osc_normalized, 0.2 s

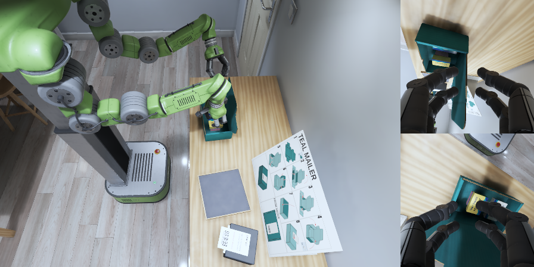R 548 -98 1023, 1 15 -99, -50 86 12, 27, tips 18 -22 146, 18 21 145, -18 21 146, -18 -21 145. L 592 170 1021, 28 -64 -71, 91 41 0, 28, tips 18 23 146, 18 -22 146, -18 -22 146, -18 22 147. Base. Camera 475 -674 1867, 1 51 -86, 100 -2 -1

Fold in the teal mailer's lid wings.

[0.008, -0.102, 0.012, 0.071, -0.015, 0.209, 0.61, 0.000, 0.002, 0.003, 0.000, 0.001, 0.001, 0.000, 0.001, 0.001, 0.000, -0.001, 0.001, 0.000, 0.000, 0.000, 0.000, 0.000, 0.000, 0.54, 0.000, 0.000, 0.000, 0.000, 0.000, 0.000, 0.000, 0.000, 0.000, 0.000, 0.000, 0.000, 0.000, 0.000, 0.000]
